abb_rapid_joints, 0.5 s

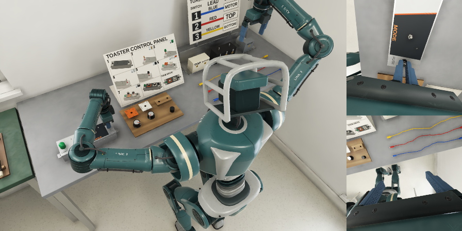R joints -5 138 36 82 -41 115 -158, 336 -344 431, 0 0 -100, 0 -100 0, 110. L joints 111 66 -113 100 -82 85 -58, 452 361 77, 1 0 -100, 100 -1 1, 9. Torso joints 326. Base. Camera -277 458 1016, 52 -34 -78, -51 -86 4
T_ROB_R: MoveAbsJ [-4.6,137.6,35.9,81.9,-40.9,115.4,-158.3], vmax, fine, tool0;
T_ROB_R: g_MoveTo 110.0;
T_ROB_L: MoveAbsJ [111.4,66.0,-112.9,100.3,-82.4,84.7,-58.1], vmax, fine, tool0;
T_ROB_L: g_MoveTo 8.6;
Set_torso [326.4];
Set_base [0.0,0.0,0.0];

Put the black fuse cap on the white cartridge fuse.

T_ROB_L: MoveAbsJ [111.7,65.7,-112.7,99.9,-81.9,85.6,-58.1], vmax, fine, tool0;
T_ROB_L: g_MoveTo 18.6;
Set_base [-0.1,0.1,0.0];
